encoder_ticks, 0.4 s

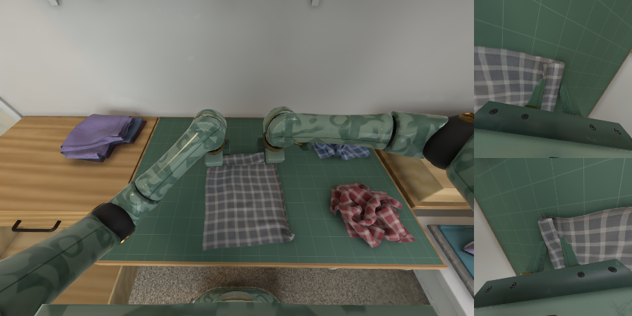R joints 88 29 -98 100 81 -86 11, 544 -102 858, 38 2 -93, -93 -5 -38, 30. L joints 46 9 -45 99 65 -131 7, 532 67 859, 37 1 -93, 93 4 37, 30. Torso joints 296. Base. Head 0 52. Camera 158 0 1325, 62 0 -78, 0 -100 0
3044,2374,934,3185,2967,1068,2173,30,2577,2148,1537,3172,2783,562,2127,30,296,0,0,2048,2049,2635

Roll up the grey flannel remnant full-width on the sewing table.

3046,2300,964,2967,3185,1040,1991,30,2657,2091,1590,2964,2918,510,2089,30,296,0,0,2048,2049,2636
